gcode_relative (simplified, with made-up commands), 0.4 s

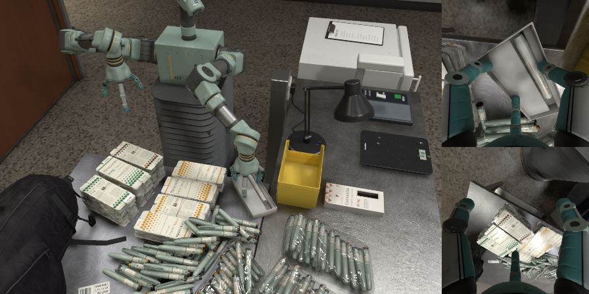R 428 -142 1080, 0 0 -100, 0 100 0, 142, tips 0 -82 147, 71 41 147, -71 41 147. L 540 373 820, 0 0 -100, -58 82 0, 86, tips 0 50 147, 45 -26 147, -45 -25 147. Camera 1561 576 1995, -70 -21 -68, -25 97 -3

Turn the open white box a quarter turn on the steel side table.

T1 G91 G1 X0.0 Y-0.4 Z0.0
T2 G91 G1 X-24.8 Y0.8 Z0.1 A-0.1 B-0.3 C-16.0 S96.7
T2 M100 (thumb) 0.0 1.1 0.0
T2 M100 (index) -0.1 -1.1 0.0
T2 M100 (middle) 0.9 -1.0 0.0
